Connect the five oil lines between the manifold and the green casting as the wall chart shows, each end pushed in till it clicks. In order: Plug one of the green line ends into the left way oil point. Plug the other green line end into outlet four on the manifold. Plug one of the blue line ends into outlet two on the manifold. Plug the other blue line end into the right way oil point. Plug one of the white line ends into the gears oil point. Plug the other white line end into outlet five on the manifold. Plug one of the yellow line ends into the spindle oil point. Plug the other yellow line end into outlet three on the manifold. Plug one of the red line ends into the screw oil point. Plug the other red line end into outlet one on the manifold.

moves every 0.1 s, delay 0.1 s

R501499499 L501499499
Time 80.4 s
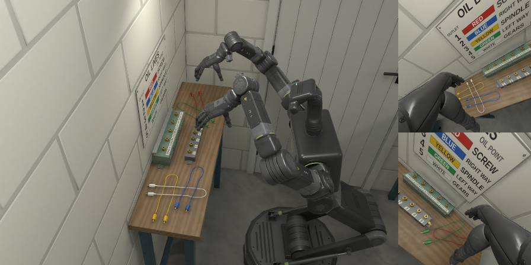C543 R515761623500600500400500505096t515488623i521606624m504606625r487607622l472604602e589761658 L517740518500600500600500495096t515512623i521394624m504394625r487393622l472396602e567724448

R502495499 L502496499e496502501
R503488499500500501500e497496498 L504489499500500501500e490502502
R503479498e497490497 L504481498e487499504
R503474498e497483495 L504474498e488494506
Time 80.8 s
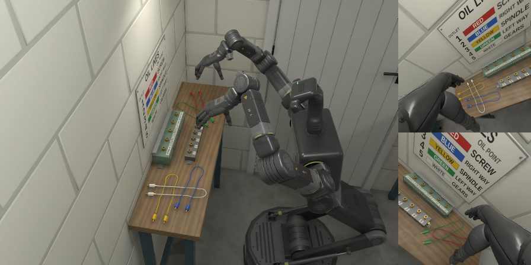C543 R516756623499600500400499505096t515488623i521606624m504606625r487607622l472604602e588759658 L518736518499600500600501495096t515512623i521394624m504394625r487393622l472396602e564724448

R503470498e497479494 L502471498e490491509
R501473499e498479495 L501473499e493489509
R500477499e500480496 L500478499e495488507
R500479499e501480497 L500480499e496488505
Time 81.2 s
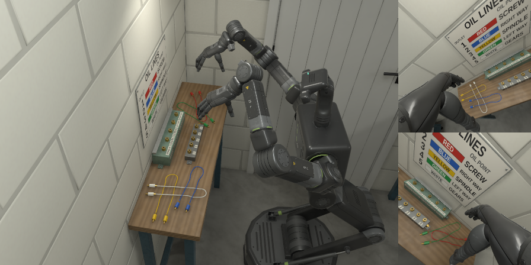C543 R516745623499600500400499505096t515488623i521606624m504606625r487607622l472604602e587750655 L519725517499600500600501495096t515512623i521394624m504394625r487393622l472396602e561719452

R500477499e501478497 L500478499e496487506
R500477499e501478497 L500477499e496488507
R500479499e501480497 L500479499e496489507
R499482499e500482497 L499482499e494492507
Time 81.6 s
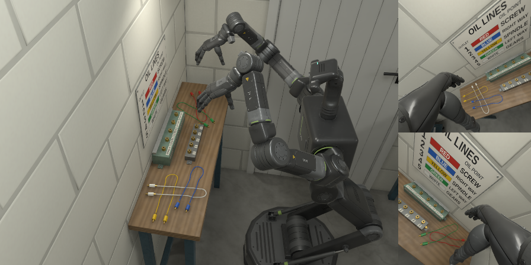C543 R516736623499600500400499505096t515488623i521606624m504606625r487607622l472604602e588740654 L518715518499600500600501495096t515512623i521394624m504394625r487393622l472396602e559714454

R499487499e501485499 L499488499e492496506
R499493498500500499500 L499494499500500499500e492502507
R501499498 Le495506504
hold
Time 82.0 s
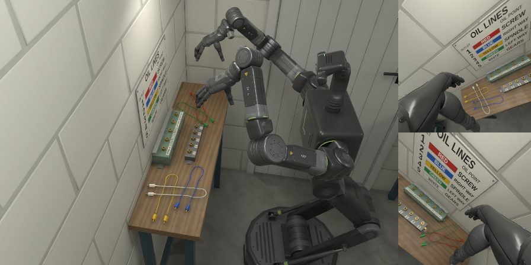C543 R515734623501600500400501505096t515488623i521606624m504606625r487607622l472604602e588737654 L517713518501600500600499495096t515512623i521394624m504394625r487393622l472396602e556714457

hold
hold
hold
R501498499i499500500m500495500r500499500
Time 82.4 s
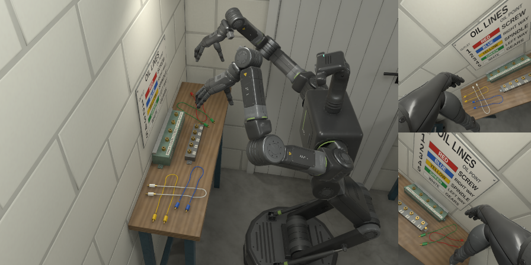C543 R515733623501600500400501505096t515488623i521606624m504606625r487607622l472604602e588737654 L518713518500600500600500495096t515512623i521394624m504394625r487393622l472396602e556714457

Ri497500500m500471496r500482501l500495503
Ri495500500m501447477r501452490l503467506
Rm502448460r502438461l507440489 L501499498
Ri497500500m502470456r502457450l507444460
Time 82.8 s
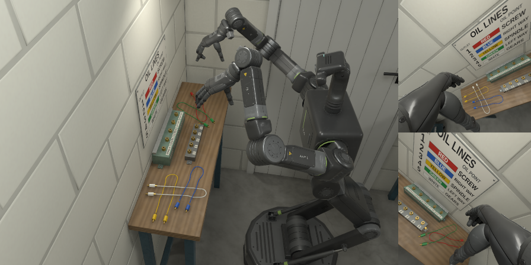C543 R515733623501600500400501505076t515488623i517604624m505554603r488556609l476568607e588737654 L517713518500600500600500495096t515512623i521394624m504394625r487393622l472396602e556714457

Rr501484462l502472455
Rm500499489r501498481
Rm500499497l501500492
Rr500500496l501500496 L501499499
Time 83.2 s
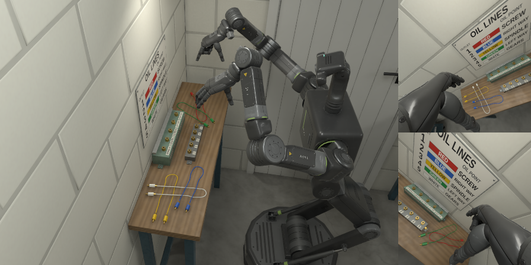C543 R515733623501600500400501505072t515488623i515605624m506544575r490540568l479539563e588737654 L517713517500600500600500495096t515512623i521394624m504394625r487393622l472396602e556714457

R501499498r500500498
R501499496499500501500
R500500492497499501500l500500499
R499501489494498500500
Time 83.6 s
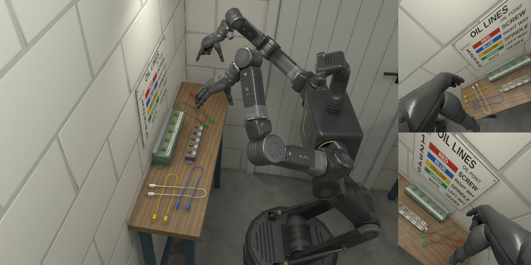C543 R515734621500600497400500504072t515488623i515605624m506543575r490540566l479539560e588737654 L517713518500600500600500495096t515512623i521394624m504394625r487393622l472396602e556714457

R498502485492497500500e501502501
R498503482489497500500e505500503
R499503479487498500500e504502503
R499502476485498500500e502504502
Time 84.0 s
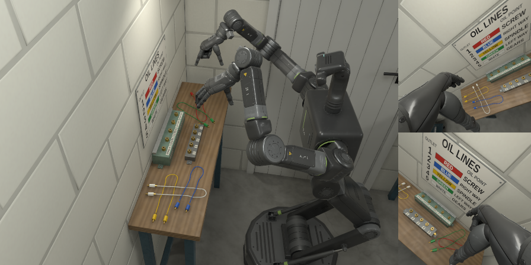C543 R514735614501599483400501501072t515488623i515605624m506543575r490540566l479539560e589738654 L517713518500600500600500495096t515512623i521394624m504394625r487393622l472396602e556714457

R500501472482497499500e504503503
R501501469479497498500e503506503
R502498468476498497500e503506503
R503495466473499495500e504505503
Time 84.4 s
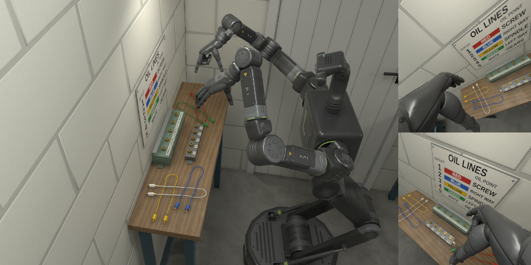C543 R514735599505587450400504496072t515488623i515605624m506543575r490540566l479539560e590740655 L517713518500600500600500495096t515512623i521394624m504394625r487393622l472396602e556714457

R504491466471500494500e506504504
R504487467469501492500e505505503
R504483470466502490500e504507504
R503479473463503487500e504508504
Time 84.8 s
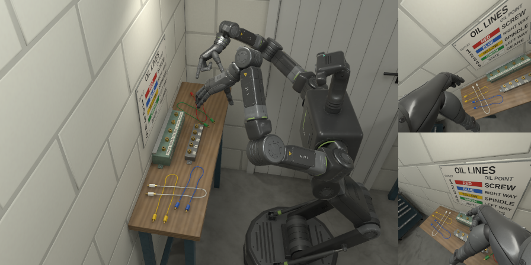C543 R515730586513559420401513494072t515488623i515605624m506543575r490540566l479539560e592742657 L517713518500600500600500495096t515512623i521394624m504394625r487393622l472396602e556714457

R501475479461504484500e506506505
R497471486459505481500e506507504
R493469494458507479500e506507504
R488469504457508476500e508507505
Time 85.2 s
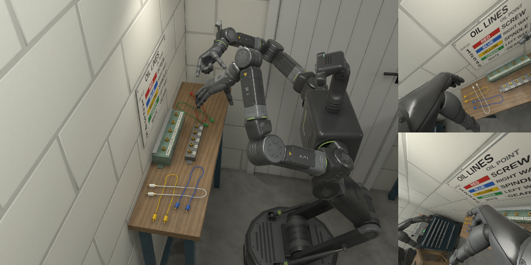C543 R514716579513501401407534488072t515488623i515605624m506543575r490540566l479539560e594745659 L517712518500600500600500495096t515512623i521394624m504394625r487393622l472396602e556714457

R482471514454509472500e508507505
R476474523452510469500e507507504
R472476531449511465500e507505504
R471482535447510462500e506503503
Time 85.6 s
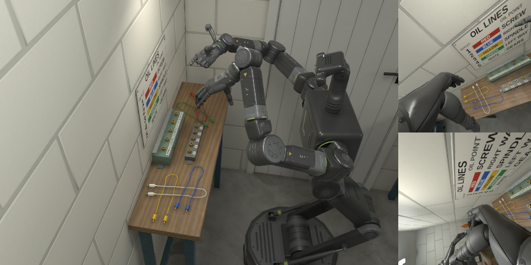C543 R501702592478431431429559463072t515488623i515605624m506543575r490540566l479539560e598747660 L517713518500600500600500495096t515512623i521394624m504394625r487393622l472396602e556714457

R474489532446507461500e504502502
R480492525447504463500
R486499515450502465500
R491503508451500467500
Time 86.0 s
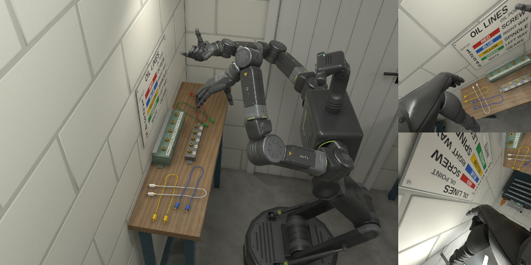C543 R491699603438423486454550427072t515488623i515605624m506543575r490540566l479539560e599747661 L517713518500600500600500495096t515512623i521394624m504394625r487393622l472396602e556714457

R495508502453499469500e496497498
R498515500454499470500e498495499
R500523501452501468500e498496499
R501538505450503464500e501498501
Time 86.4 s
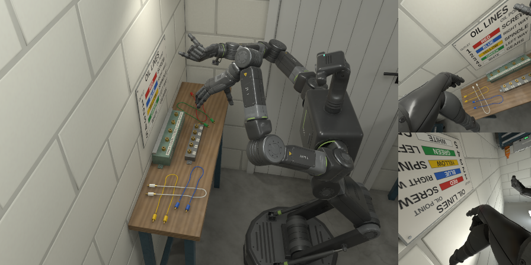C543 R488708606411465528468507405072t515488623i515605624m506543575r490540566l479539560e598745660 L517713518500600500600500495096t515512623i521394624m504394625r487393622l472396602e556714457

R502553510452506462500
R504560515460509463500
R506564517466509464500
R510563516472508466500
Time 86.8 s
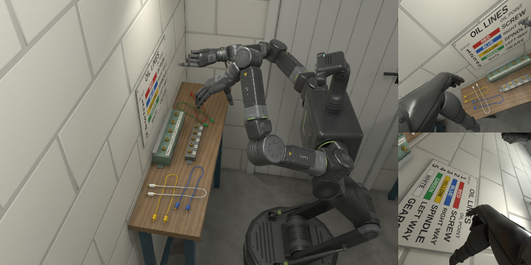C543 R489735613415536538451472417072t515488623i515605624m506543575r490540566l479539560e600746661 L517713518500600500600500495096t515512623i521394624m504394625r487393622l472396602e556714457

R515560513475508467500
R520555510477507468500
R524550507479506470500
R527544506480506472500e510509504
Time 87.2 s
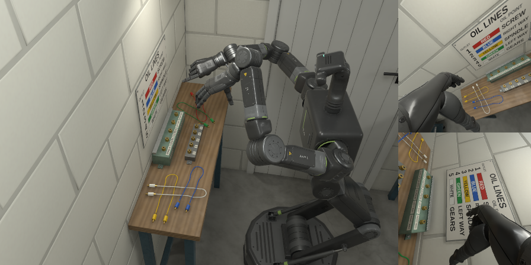C543 R498762617446580525430474433072t515488623i515605624m506543575r490540566l479539560e603749663 L517713518500600500600500495096t515512623i521394624m504394625r487393622l472396602e556714457

R530539505481506473500e510510504
R530533503482504475500
R529527502483503477500
R528521501485503479500
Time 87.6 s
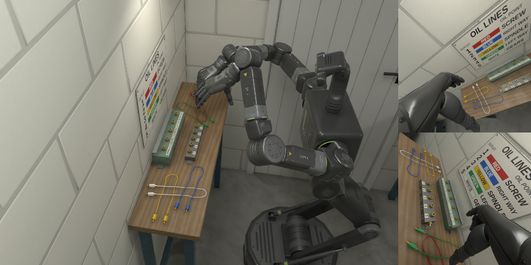C543 R513779619484599500418487445072t515488623i515605624m506543575r490540566l479539560e608752665 L517713518500600500600500495096t515512623i521394624m504394625r487393622l472396602e556714457

R528516500486503481500
R526512498487502483500
R523508498488501486500
R521506498489501487500
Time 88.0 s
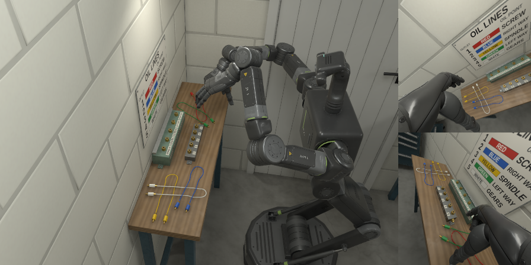C543 R523784618505599484414496449072t515488623i515605624m506543575r490540566l479539560e612753666 L517713518500600500600500495096t515512623i521394624m504394625r487393622l472396602e556714457

R518503498490501489500
R515501498492501491500
R513500498493501492500
R510499498495500494500
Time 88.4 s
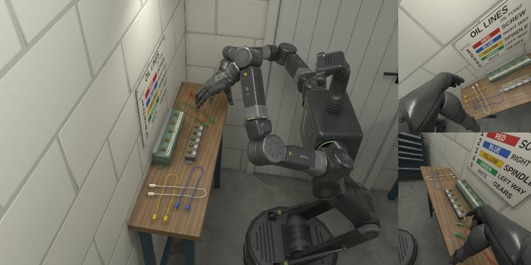C543 R531785617520593470413502450072t515488623i515605624m506543575r490540566l479539560e614754666 L517713518500600500600500495096t515512623i521394624m504394625r487393622l472396602e556714457

R507499498497500496500
R505499499498500498500
R503499499
hold
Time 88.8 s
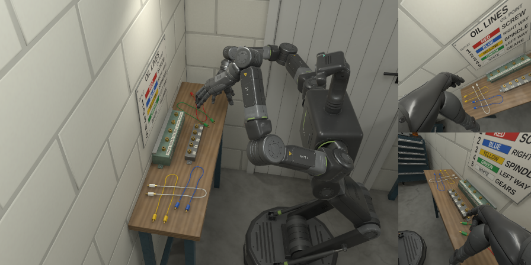C543 R532785617522592468413503450072t515488623i515605624m506543575r490540566l479539560e615754666 L517713518500600500600500495096t515512623i521394624m504394625r487393622l472396602e556714457

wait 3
R501498498
hold
R502498498
hold
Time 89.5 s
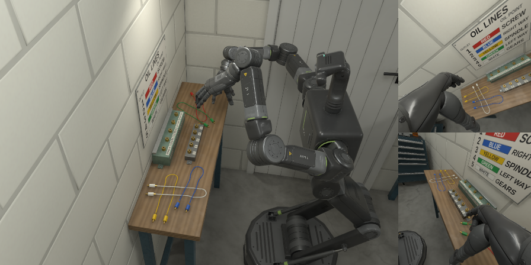C543 R533785616522592468414503450072t515488623i515605624m506543575r490540566l479539560e615754666 L517713518500600500600500495096t515512623i521394624m504394625r487393622l472396602e556714457

R501498499
R500499499t500502501i500494502 L502499498
R493506500t500507501i500489501 L505505488502500500500e504501484
R485516501t500512501i500485500 L508512474503500500500e510504463
R475527502t500514501i500489496 L512520457505500500500e520506442
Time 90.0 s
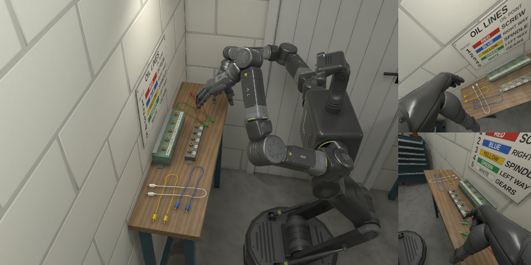C543 R531787617522592468413503450063t515491624i515596626m506543575r490540566l479539560e613755666 L519714515500600501600500495096t515512623i521394624m504394625r487393622l472396602e558715449

R468534503500500500500i500490489 L516526447506500500500e531509431
R471539503i501488484 L518530442507500499500e535519431
R479540502t500501497i501490487 L519530443507500499500e535530438
R489535502t500505493i501490493 L519530444507500499500
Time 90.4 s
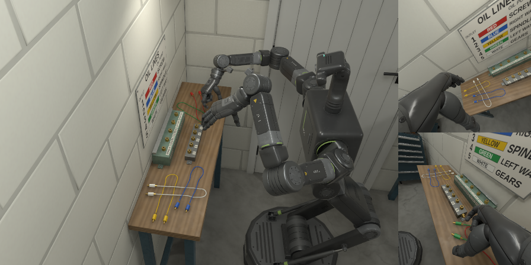C543 R518802618523592467414504450042t515504625i516578611m506543575r490540566l479539560e602760662 L525726494500600510600500495096t515512623i521394624m504394625r487393622l472396602e572723421

R496529501t501510485i501491498 L519531443507500499500
R500516500t500510484i500495500 L519529442507500500500
R501506500t500509488i500495500 L519529442507500500500
Rt501509495i501496500 L518530442506500499500
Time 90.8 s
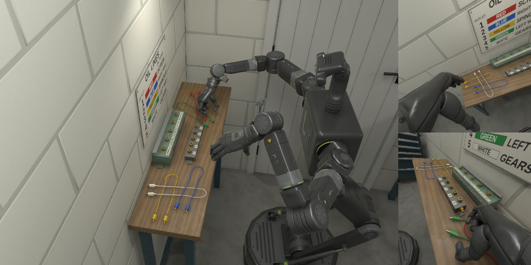C543 R516813619523592467414503450026t516515609i517570608m506543575r490540566l479539560e601763662 L532739470501598520600501495096t515512623i521394624m504394625r487393622l472396602e593740401

Rt501511499 L518530443506500499500
Rt500503499i500496498m500500499r500501499l500500499 L517530444507500500500
Rt500497500i500499500r500501500l501500500 L517529446506500500500
Rt501500500 L515524453505500499500
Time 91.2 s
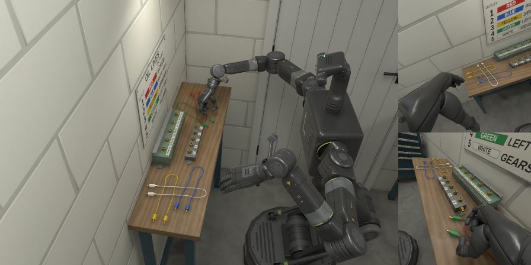C543 R516813619522592468414503450015t517524606i518565607m506543574r490540566l478539559e601763662 L540752447501595530600500494096t515512623i521394624m504394625r487393622l472396602e621750393

Rt501503500m500500501 L511517466504500500500
L505510481
R499500500t500504499i500497499m500501500
Rt501511496i502489495m500500497r500500497l500500498 L499500500
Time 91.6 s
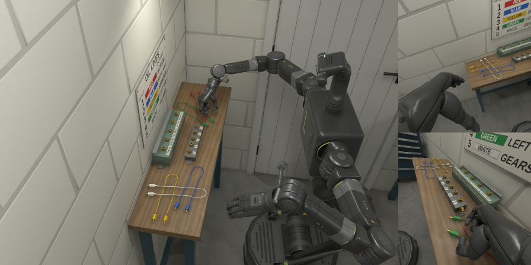C543 R517812619522592468414503450013t517526606i518565608m506543574r490541566l479539560e601763662 L544759434501594535600501494096t515512623i521394624m504394625r487393622l472396602e632751393

Rt500501500i499500500m500501500r500499500l499500500
Rt500499501i499504501m500500501r500500501
Ri499507503l500500501
hold
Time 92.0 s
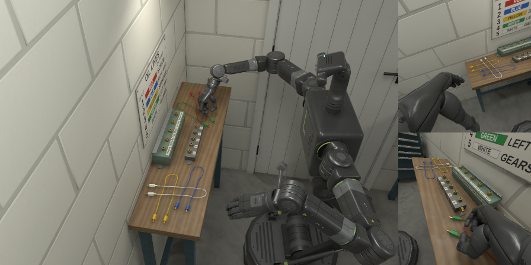C543 R516812619522592468414503450010t518529606i518564607m506544574r490540566l478539560e601763662 L543759434501594534600501495096t515512623i521394624m504394625r487393622l472396602e632751393

R500500501
L500499501
R500500501
hold
L500499500
R502503498
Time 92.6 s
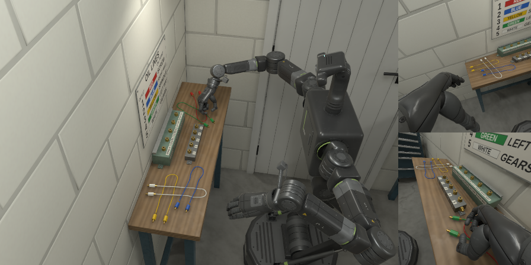C543 R516813619522592468414503450011t518528606i518566608m506544574r490540566l479539560e601763662 L544759434501594534600501495096t515512623i521394624m504394625r487393622l472396602e632751393

R508512493
R512519490
R510521492
R505519495
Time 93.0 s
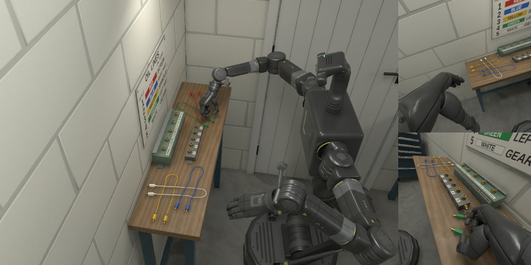C543 R520818616522592468413503450011t518528606i518566608m506544574r490540566l479539560e604764662 L544758434501594534600501495096t515512623i521394624m504394625r487393622l472396602e632751393

R502517498
R500513500
R500506500
Ri499501501
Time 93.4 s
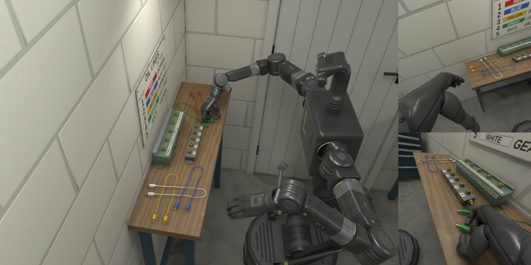C543 R520824615522592467413503450011t518528606i518565607m506544574r490540566l479539560e604766662 L544758434501594534600501495096t515512623i521394624m504394625r487393622l472396602e632751393

hold
hold
Rt500504500i500497501
Rt500505500
Ri500496501
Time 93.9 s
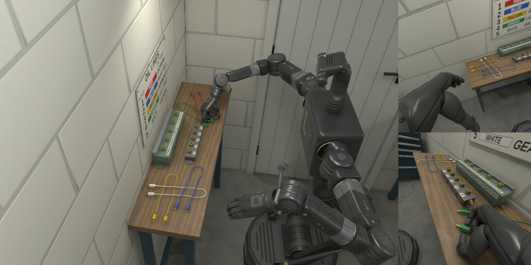C543 R520824615521592467413502450007t518531606i518563607m506544574r490540566l479539560e604766662 L544759434501594534600501495096t515512623i521394624m504394625r487393622l472396602e632751393

Ri500496501
Rt499502500
Ri500496501
Rt500504498i501495498m500500499r500500499l500500499
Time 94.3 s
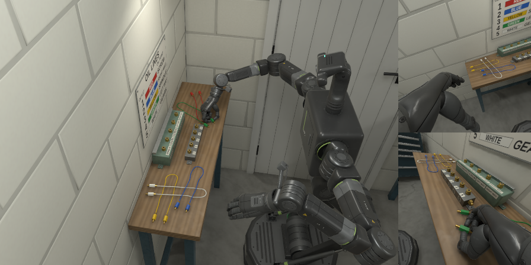C543 R520824615521592467413502450004t518533606i518561607m506544574r490540566l479539560e603766662 L544759434501594534600501495096t515512623i521394624m504394625r487393622l472396602e632751393

Rt502514492i503487492m500500497r500500497l501500497
Rt503522486i504480487
Rm500500497r500500497l501501497
R500503501t503522488i503480489m500500497r500500497l501500497
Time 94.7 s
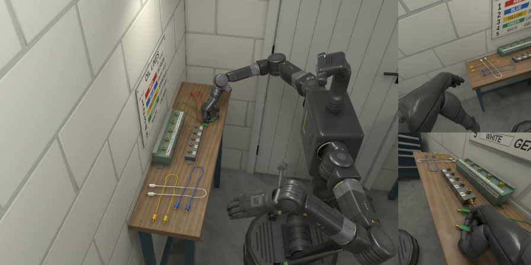C543 R521824615522592468413503450000t518536604i520558605m506544570r490540563l479540556e604766662 L544758434501594534600501495096t515512623i521394624m504394625r487393622l472396602e632751393

R500505501m500500497r500500497l500500498
R500503501t503522487i504480488m500500497r500500497l500500498
R499496501m500500497r500500497l500500498
R499486501 L499499501500500499500
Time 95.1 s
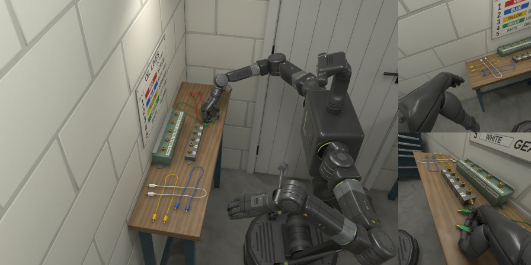C543 R521824615522592468414503450000t518536606i519558606m506544567r490540560l479540554e604766662 L544759434501594534600501495096t515512623i521394624m504394625r487393622l472396602e632751393

R499476500500500499500t502521486m500500497r500501497l500501498 L499499501
R500477500t502517489i504484490m500500497l500501498
R500486500t501513492i502488493r500501497l500501498
Rt501509495i502491496m500501498
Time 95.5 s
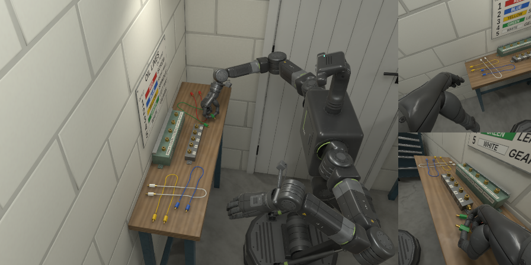C543 R520816615523592468414504450001t518535606i518558606m506544563r490541556l478541551e604764662 L544758434502594534600500495096t515512623i521394624m504394625r487393622l472396602e631751393

Rr499501499l500501499
Rm500501499r499502500
hold
R500498500
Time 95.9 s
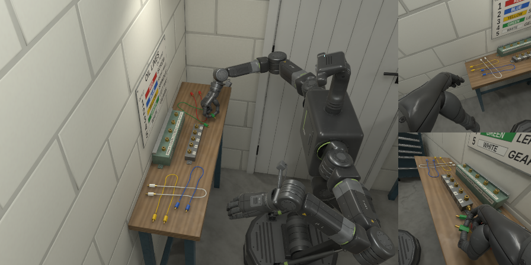C543 R520816615523592468414504450002t518535606i519558607m506545562r490543556l478541550e604764662 L544758434502594534600500495096t515512623i521394624m504394625r487393622l472396602e631751393

R499488499501500501500t501509495i500492496
R497475499502500502500i500493496
R488464495508499506500t501508495i501493497
R478460490516498512500i501494497
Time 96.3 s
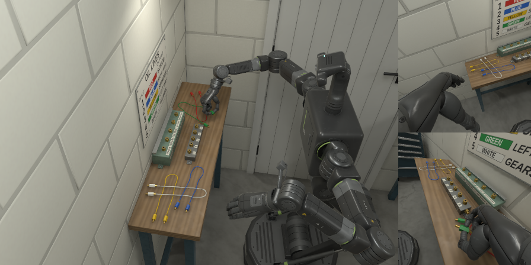C543 R518807614519594473414503450002t518535606i519558606m506545562r490543556l478541550e603761662 L544758435502594534600500495096t515512623i521394624m504394625r487393622l472396602e631751393

R470465485522497517500
R466476483525497519500t501508496
R465483482526497520500t501509495i501493497e473490487
R465485482526497521500t502511494i502491496e472490485
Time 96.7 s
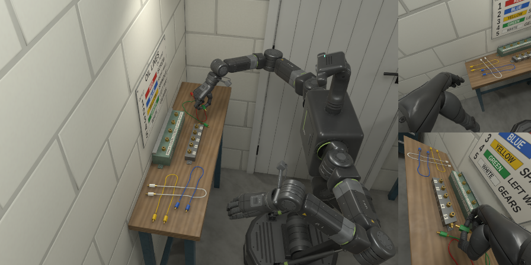C543 R504796609494600507416499446002t518535606i519558606m506545562r490543556l478541550e593757658 L543758434502594534600500495096t515512623i521394624m504394625r487393622l472396602e631751393

R465486483526497521500t502513493i502490495
R466488483526497521500t502515492i502488494
R466488484526496521500t502517490i502487492
R465489484526496521500t502518489i503485491
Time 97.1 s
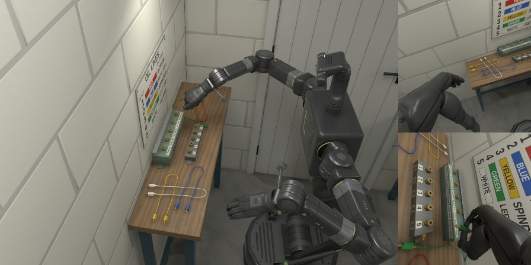C543 R488790603464584541420495441001t518535606i519558606m506545562r490543556l478541550e581755651 L543759434502594534600500495096t515512623i521394624m504394625r487393622l472396602e631751393

R464490485527497521500
R465493486526497521500t502519489i502483491
R470504488522497518500
R477517492518498514500
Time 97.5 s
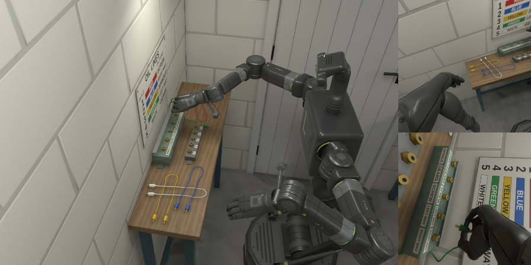C543 R472786597442551564424495435001t518536606i519558607m506545562r490543556l478541550e571758640 L543759434502594534600500495096t515512623i521394624m504394625r487393622l472396602e631751393

R487524496511499509500e492515488
R496523500504499504500
R500515501t503516491i502486492
R501506502t502512494i501490495r500501499l500501500
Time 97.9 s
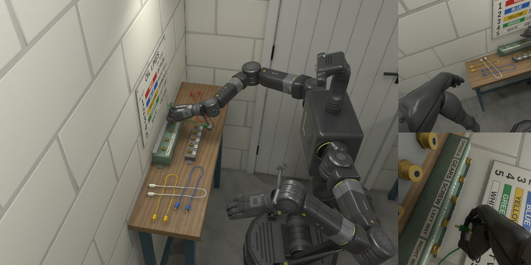C543 R469794596438540567425495434001t518535606i519558607m506545562r490543556l478541550e569764637 L543759434502594534600500495096t515512623i521394624m504394625r487393622l472396602e631751393

R501501501t502508496i501493497
hold
Rt501509495
hold
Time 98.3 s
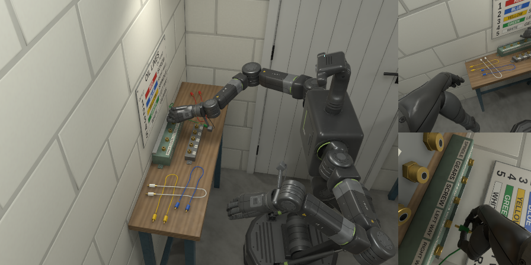C543 R469795596438540567425495434002t519535606i519558607m506545562r490544555l478542550e569764637 L543759434502594534600500495096t515512623i521394624m504394625r487393622l472396602e631751393

hold
hold
hold
R501499502
R501499503
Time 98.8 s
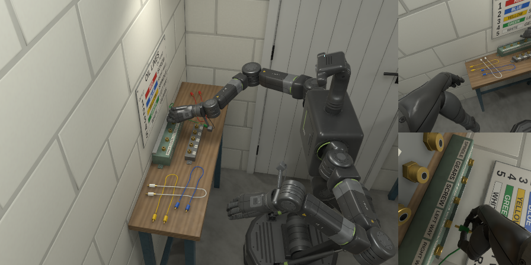C543 R469795596438540567425495434002t518535606i519558607m506545562r490544555l478542550e569764637 L543759434502594534600500495096t515512623i521394624m504394625r487393622l472396602e631751393

hold
hold
hold
R502504500501500501500
R502508499502500501500
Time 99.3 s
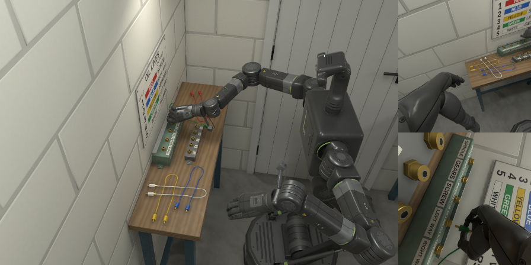C543 R469795596438539568425495434002t518535606i519558607m506545562r490544555l478542550e569764637 L543759434502594534600500495096t515512623i521394624m504394625r487393622l472396602e631751393

R502509500502500501500
R501506501
hold
hold
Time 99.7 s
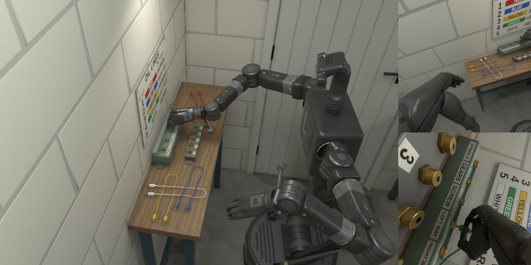C543 R469798596437537568425496434002t518535606i519558607m506545562r490544555l478542550e569766637 L543759434502594534600500495096t515512623i521394624m504394625r487393622l472396602e631751393

Rt502511494i501491495r500499500
Rt503513493i502489494
R500501502t503517490i503485491m500500501r500500501l501499501
R500503502t503522486i503481488
